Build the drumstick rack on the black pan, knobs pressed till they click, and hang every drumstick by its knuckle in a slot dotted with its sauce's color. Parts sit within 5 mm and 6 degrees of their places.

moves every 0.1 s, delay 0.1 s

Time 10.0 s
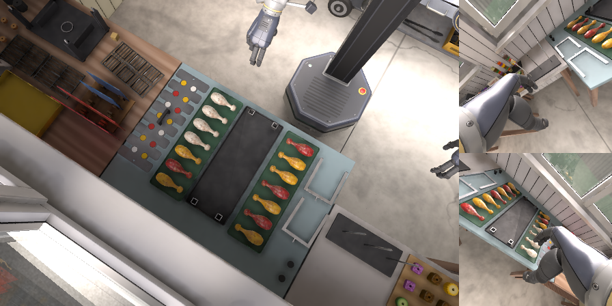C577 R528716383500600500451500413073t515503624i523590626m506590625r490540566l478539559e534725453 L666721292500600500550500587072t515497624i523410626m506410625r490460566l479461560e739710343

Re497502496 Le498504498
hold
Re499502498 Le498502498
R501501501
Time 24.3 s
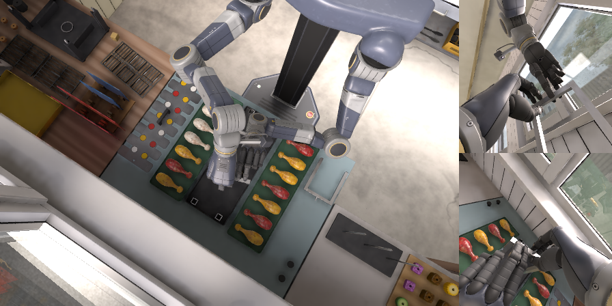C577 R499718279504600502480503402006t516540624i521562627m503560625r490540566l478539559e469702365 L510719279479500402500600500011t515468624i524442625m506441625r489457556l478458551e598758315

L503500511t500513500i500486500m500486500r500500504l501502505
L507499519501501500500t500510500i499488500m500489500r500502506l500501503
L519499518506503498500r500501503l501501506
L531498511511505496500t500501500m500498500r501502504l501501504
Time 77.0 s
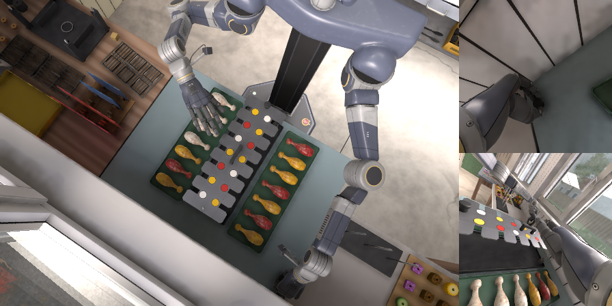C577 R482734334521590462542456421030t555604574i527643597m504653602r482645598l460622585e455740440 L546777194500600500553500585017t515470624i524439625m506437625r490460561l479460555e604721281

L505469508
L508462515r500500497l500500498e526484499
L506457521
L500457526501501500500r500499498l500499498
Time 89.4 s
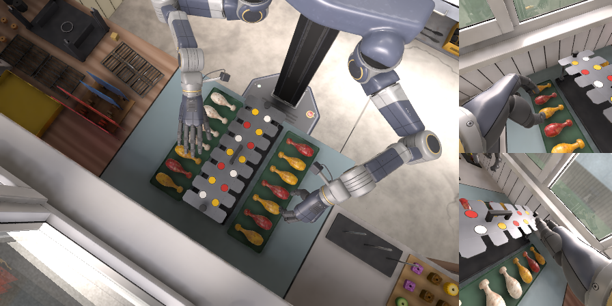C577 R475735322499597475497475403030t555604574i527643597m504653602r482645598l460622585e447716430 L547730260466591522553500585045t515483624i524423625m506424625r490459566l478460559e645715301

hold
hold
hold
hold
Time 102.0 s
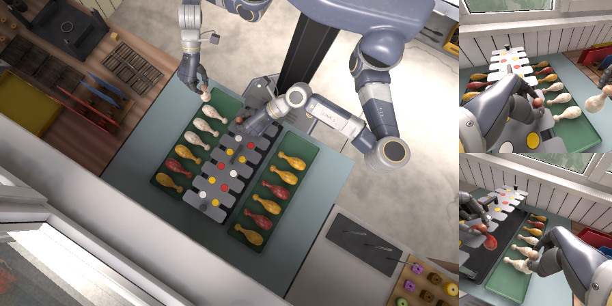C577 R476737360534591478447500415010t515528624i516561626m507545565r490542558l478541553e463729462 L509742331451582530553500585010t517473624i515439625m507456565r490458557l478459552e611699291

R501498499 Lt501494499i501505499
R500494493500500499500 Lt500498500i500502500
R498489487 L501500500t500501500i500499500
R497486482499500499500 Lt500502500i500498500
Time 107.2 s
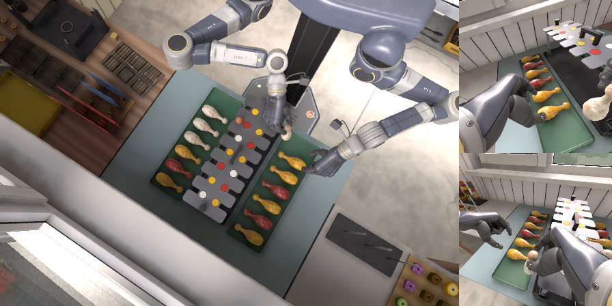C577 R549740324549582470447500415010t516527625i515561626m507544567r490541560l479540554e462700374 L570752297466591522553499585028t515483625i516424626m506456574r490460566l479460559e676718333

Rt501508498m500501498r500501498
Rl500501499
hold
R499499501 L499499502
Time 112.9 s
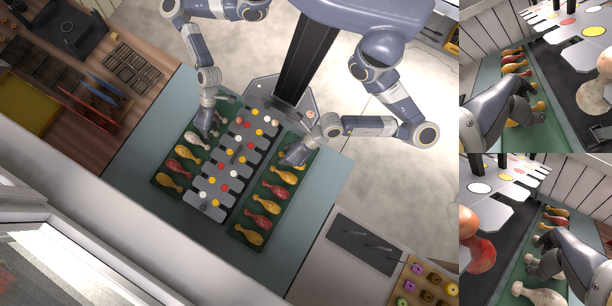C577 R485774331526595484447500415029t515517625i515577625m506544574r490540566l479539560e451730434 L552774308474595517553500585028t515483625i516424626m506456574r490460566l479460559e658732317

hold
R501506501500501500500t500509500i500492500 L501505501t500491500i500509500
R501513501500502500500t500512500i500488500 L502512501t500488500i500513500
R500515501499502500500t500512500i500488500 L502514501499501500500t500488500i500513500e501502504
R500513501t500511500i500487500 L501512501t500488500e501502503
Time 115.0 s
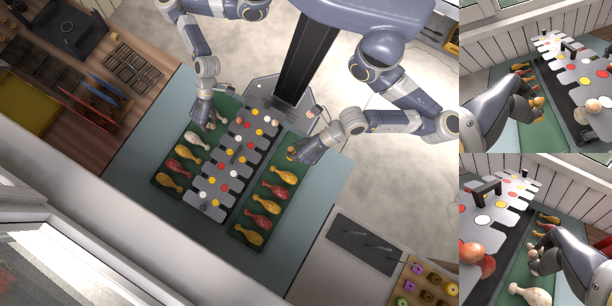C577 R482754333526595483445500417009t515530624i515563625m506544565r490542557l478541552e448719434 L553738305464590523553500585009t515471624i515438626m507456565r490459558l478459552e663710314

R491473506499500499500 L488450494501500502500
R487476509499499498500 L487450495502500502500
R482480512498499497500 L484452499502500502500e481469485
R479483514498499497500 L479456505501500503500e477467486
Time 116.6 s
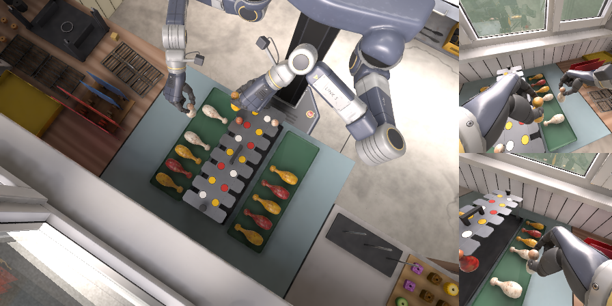C577 R465737343535591478447500415008t515530624i515563625m506544565r490542557l478541552e453717451 L501708343453583529553500585009t515471624i515438626m507456564r490459558l478459552e592681296

L502541516e488515499
L513546507e500519495
L516546504e504523493
L515543504e503522494
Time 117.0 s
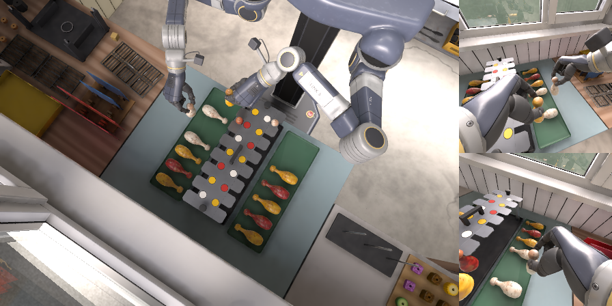C577 R465737343535591478447500415008t515530624i515563625m506544565r490542557l478541552e453717451 L502727349452582530553500585009t515471624i515438626m507456564r490459558l478459552e590689295

L512533504e502517496
L508521502500500500500e502512498
L505510501e501505500
hold
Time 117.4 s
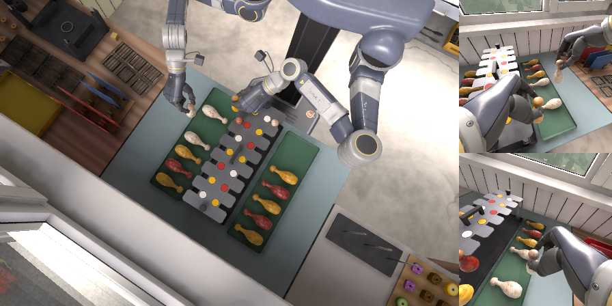C577 R465737343535591478447500415008t515530624i515563625m506544565r490542557l478541552e453717451 L506740350451582531553500585009t515471624i515438626m507456564r490458558l478459552e590695294

hold
L501499500
hold
hold
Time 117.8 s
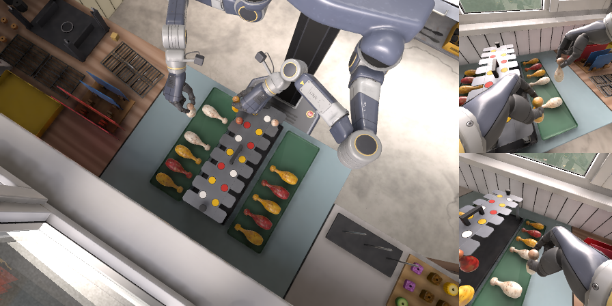C577 R465737343535591478447500415008t515530624i515563625m506544565r490542557l478541552e453717451 L506740350451582531553500585009t515471624i515438626m507456564r490458558l478459552e590695294

hold
hold
R502499500 Lt501493499r500499499
L502499500
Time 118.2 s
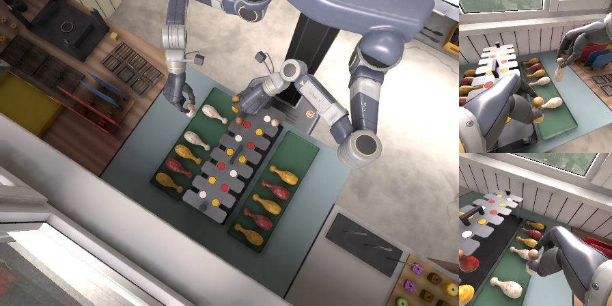C577 R465737343535591478447500415008t515530624i515563625m506544565r490542557l478541552e453717451 L506740350451582531553500585009t515471624i515438626m507456564r490458558l478458552e590695294

hold
hold
hold
L508500497
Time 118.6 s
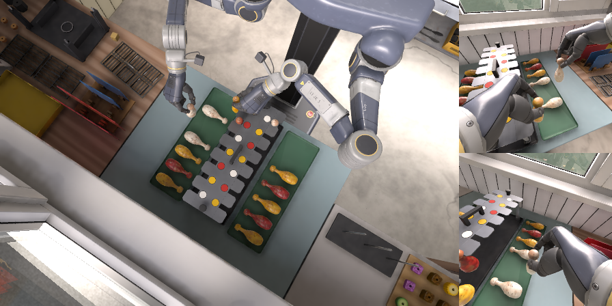C577 R465737343535591478447500415008t515530624i515563625m506544565r490542557l478541552e453717451 L507740350451582531553500585009t515472625i515439626m507456564r490458557l478458552e590695294

L515501494
L518501491
L519502490e526500496
L517502490
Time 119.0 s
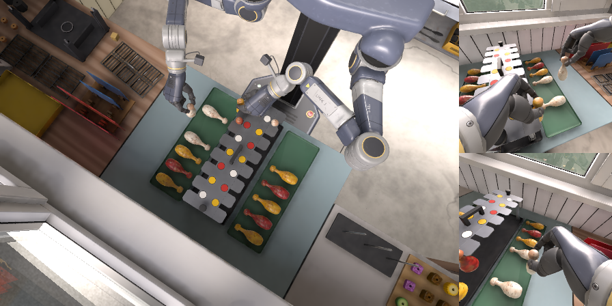C577 R465737343535591478447500415008t515530624i515563625m506544565r490542557l478541552e453717451 L512741347451582531553500585009t515472625i515439626m507456564r490458557l478458552e600695292

L514501492
L509500496
hold
hold
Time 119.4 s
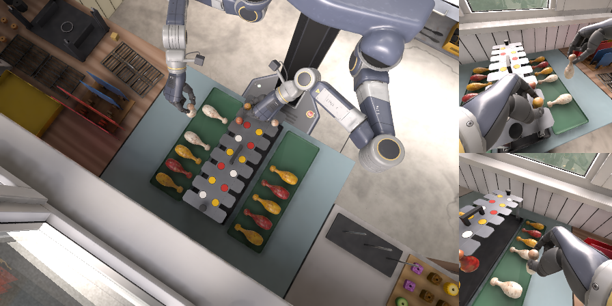C577 R465737343535591478447500415008t515530624i515563625m506544565r490542557l478541552e453717451 L517742344451582530553500585009t515472625i515439626m507456564r490458557l478458552e606696291

hold
hold
R505490496500499500500 L501500500t501494499i501506498
R507479491499498499500e493487488 L501501500t500498500i500502500
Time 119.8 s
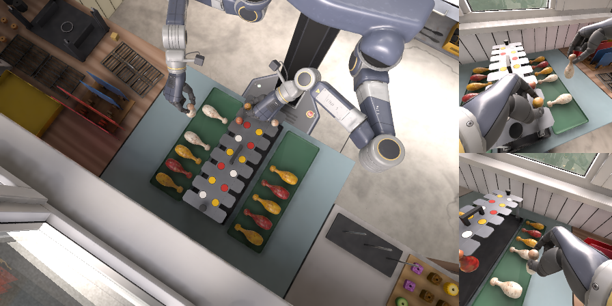C577 R466735342535591478447500415008t515530624i515563625m506544565r490542557l478541552e452716450 L517742344452582530553500585010t515472625i515439626m507456564r490458557l478458552e606696291

R510468486498497497500e491481481 Lt500501500i500499500
R512461482498496496500e489479476 L502498501t500502500i500498500
R514457479498496496500e489477470 L502490501t500503500i500496500
R516456476498496495500e490475467 L501478500t500504500i499496500
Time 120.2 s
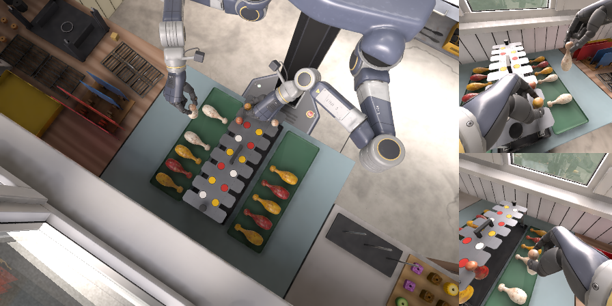C577 R470722336540589478452500413008t515530624i515563625m506544565r490542557l478541552e448707440 L517741344452582531553500585013t515474625i515437626m507456564r490458557l478458552e606695291

R522462471498496496500 L504466497t500510499i500487499m500501504r500501504l500501502
R528471467498496497500 L509460493i500488499m500500504l501502505e520479504
R532483463498497497500t500507499 L520470481499500499500t500505500m500500504
R535494461 L530485469498500497500t500501500m499500506r500500502l500500503
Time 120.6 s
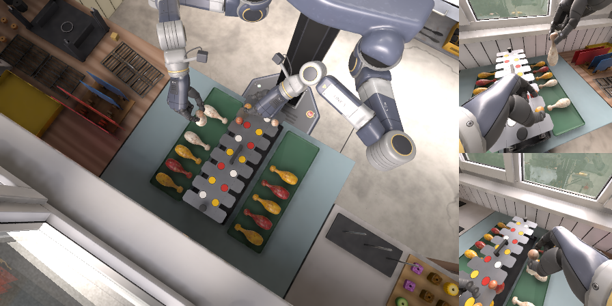C577 R482706320547586479458501409008t515530624i515563625m506544565r490542557l478541552e445697422 L521726339452583530553500585029t515484624i515424625m507456568r490459561l479460556e616687293

R536499460499499499500e504488457 L535495463498500497500r500500502l500500502
R536499460499498499500e507487458 L537498462498500497500m500500504r500500502
R536499461499499498500 L537499463498500497500m500500502r500500502
R535499461498499499500 L535500463498500497500r500500502l500500501e554521526
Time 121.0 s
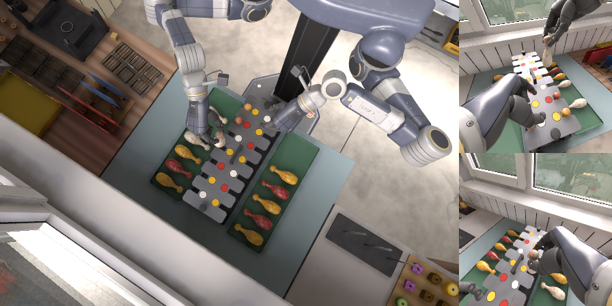C577 R498706302550584479460501409009t515530625i515563625m506544565r490542557l478541552e449692402 L537724322456586527552500585028t515483624i515423625m506457574r490459563l478460558e644695300

R535500461498499499500 L534502462498500496500e546521527
R535499461499499498500 L533506462498500496500r500500502e538521527
R534500461499499499500 L529514462498500497500r500501501l501501501e530523525
R533502462499499499500 L525523463498500497500r500501501e520523521
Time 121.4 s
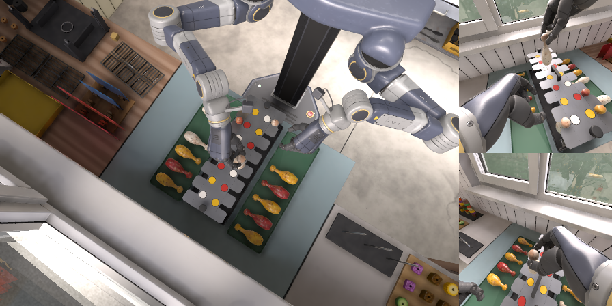C577 R512706286552583479461501408009t515530625i515563625m506544565r490542557l478541552e457689383 L550727307460588525552499585028t515483624i515423625m506457574r490459565l478460559e662705312

R529512467499499499500 L519531465498500497500e513524516
R521526475498499499500 L515536468498500497500
R507540489 L512536471498500497500
R495548501e494525503 L509534474498500498500
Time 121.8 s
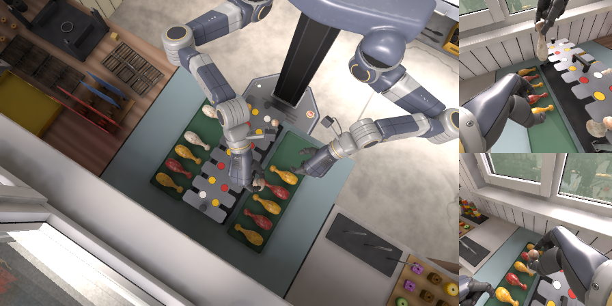C577 R523715272553582479463500407009t515530625i515563625m506544565r490542557l478541552e464695372 L558741291463590524553499585028t515483624i515423625m506457574r490460566l479461560e666716318

R490549507e489525511 L507526481498500499500
R490545508e492525509 L505517487498500499500e500508503
R493535506e495520507 L503508494e499501500
R496524505 L501502499
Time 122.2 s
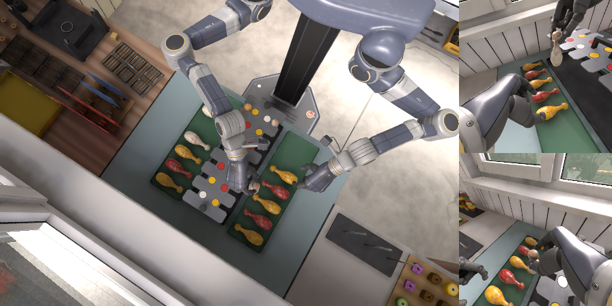C577 R519737274553582479463500407009t515530625i515563625m506544565r490542557l478541552e460705376 L561752283465591522553500585028t515483624i515423625m506457574r490460566l479461560e666720320

R498511503
R499502502t502508498
hold
hold
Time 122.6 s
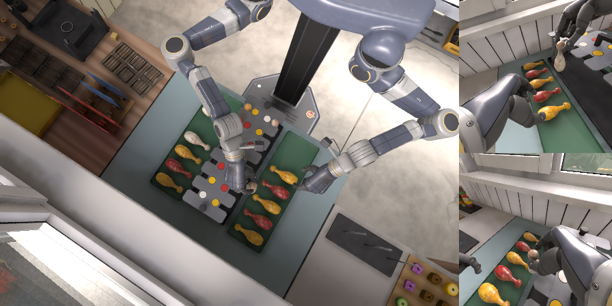C577 R519740274553582479463500407008t515530625i515563625m506544565r490542557l478541552e460707377 L561752282465591522553500585028t515483624i515423625m506457574r490460566l479461560e667720320

hold
hold
hold
R498499502 L499498502
L498498503
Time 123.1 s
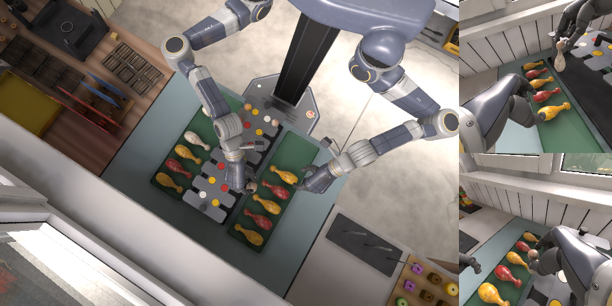C577 R518740274553582479463500407008t515530625i515563625m506544565r490542557l478541552e460707377 L561752283465591522553500585028t515483624i515423625m506457574r490460566l479461560e666720320

hold
hold
hold
R494499506
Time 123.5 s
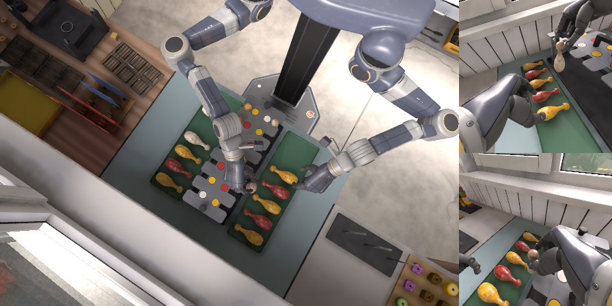C577 R518740274553582479463500407008t515530625i515563625m506544565r490542557l478541552e460707377 L561752283465591522553500585028t515483624i515423625m506457574r490460566l479461560e666720320

R488499510
R484500512500501499500
R483502513e492502513
R484502511
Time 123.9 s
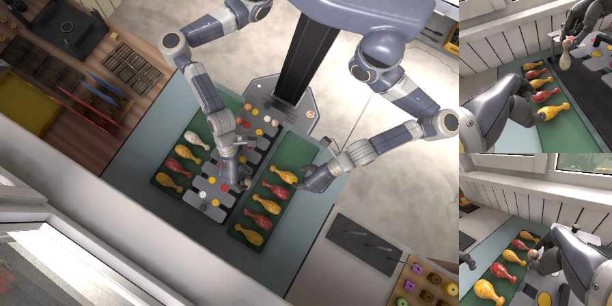C577 R511741279553582478462500407008t516530625i515563625m506544565r490542557l478541552e456708383 L561752283465591522553500585028t515483624i515423625m506457574r490460566l479461560e666720320

R487501509
R493500506
hold
hold
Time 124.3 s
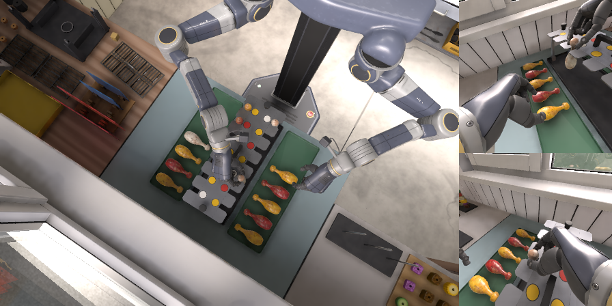C577 R509741281554582478462500407008t516530625i515563625m506544565r490542557l478541552e454709386 L561752283465591522553500585028t515483624i515423625m506457574r490460566l479461560e666720320

hold
hold
R500500501t500506499i501495499 L493505506500500499500
Rt500502500i500498500 L484511511499500498500
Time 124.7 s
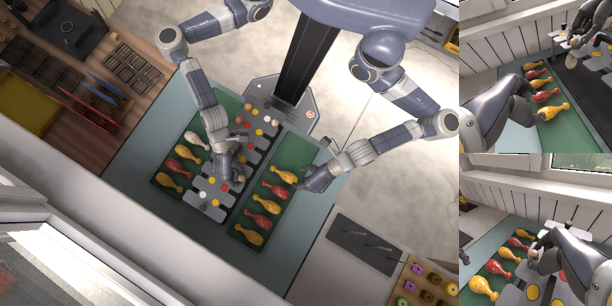C577 R509741281553582478462500407008t515530625i515563625m506544565r490542557l478541552e454709386 L560753284466591522553500585028t515483624i515423625m506457574r490460566l479461560e666720319

Rt500499500i500501500 L473517517498500496500
R499498501t500498500i500502500 L467523522497500495500
R499490502t500497500i500503500 L468530521497500496500e470514478
R500479502t501496500i500504500 L475534517497500497500e474519486
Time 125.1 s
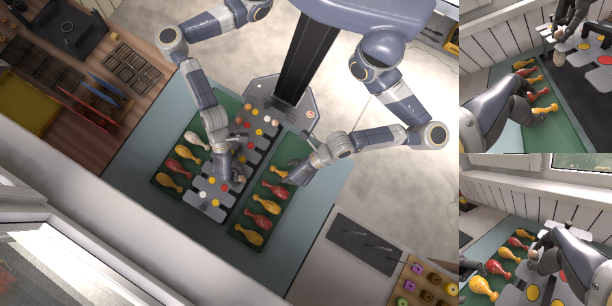C577 R508738281554582478462500407013t515527625i515566626m506544565r490542557l478541552e454708386 L546766292472594518553499585028t515483624i515423625m506457574r490460566l479461560e655724310

R499467504501500501500t501489500i500511500m500500502r500499504l500500502 L486530511498500498500e483517494
R496460509t500490500 L494522505499500499500
R487469522501501502500m500499507l500498505e492481517 L499511502
R478484536502503504500m500500506r500500502l501499504e487484530
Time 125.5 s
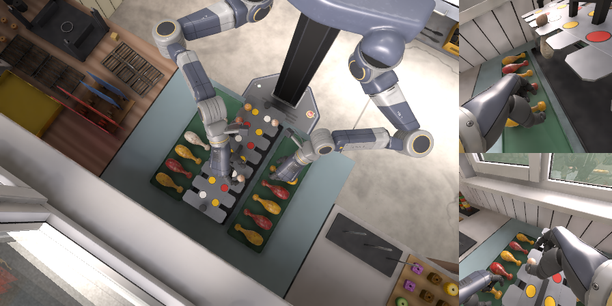C577 R504725287551584479461500408028t515517625i515576626m506543570r490541561l478540556e452700390 L543774294473595517553500585028t515483624i515423625m506457574r490460566l479461560e650730309

R473493543502503505500m500500506r500500502l501499504e486492537
R472497544502503505500r500500502e487496541
R472500543503503505500r500500502e490497541 L500500501
R473500543503502505500r500500502l500500501e493497542
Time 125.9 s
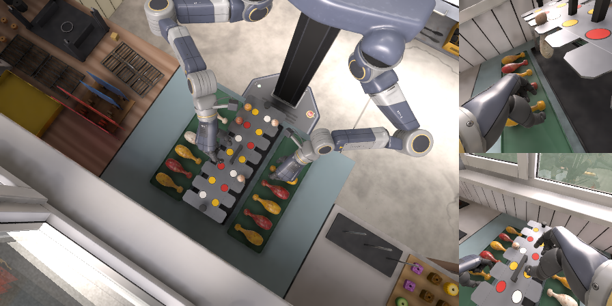C577 R493724304544587479456500410029t515516625i515577626m506543574r490541564l479539559e447697408 L543774294474595517553500585028t515483624i515423625m506457574r490460566l479461560e650730309

R474500543503502505500e495499544
R475502544503503504500e498501544
R481511543503503504500r500499501e500505544
R489522541502503505500e503510540
